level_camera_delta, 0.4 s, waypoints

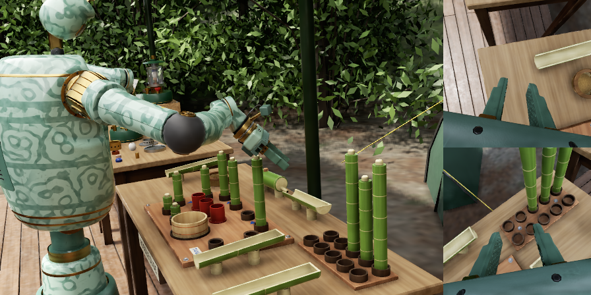R 136 395 1425, 71 70 -9, -13 1 -99, 45. L -370 372 2091, 5 88 48, 100 -1 -9, 28. Base. Camera 660, -2 23 97, 100 8 0

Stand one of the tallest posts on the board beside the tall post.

R645542435499516500500 L500500500 B500500500
